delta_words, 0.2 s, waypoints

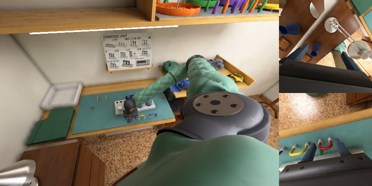R -68 792 457, -2 100 8, -98 0 -18, 64. L -642 327 -114, 0 100 0, 73 0 68, 110. Base. Head -43 46. Camera 840, 0 73 69, 100 0 0

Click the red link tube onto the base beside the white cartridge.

R down 5 near 1 tipaway 0 L right 0 B500500500 E501500
